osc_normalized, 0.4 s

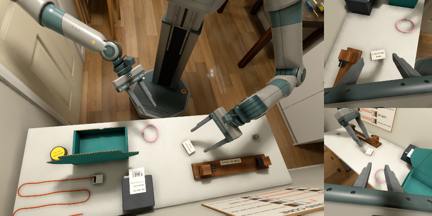R 503 -19 157, 42 73 -53, 85 -52 -5, 41. L 545 242 96, 36 -35 -87, -69 -72 0, 92. Base. Camera 780 21 782, -43 2 -90, -27 95 15

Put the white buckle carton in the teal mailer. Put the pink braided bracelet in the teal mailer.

[-0.001, 0.065, -0.307, -0.219, 0.066, 0.103, 0.36, -0.001, 0.002, 0.000, 0.000, 0.000, 0.000, -0.44, 0.000, 0.000, 0.000]
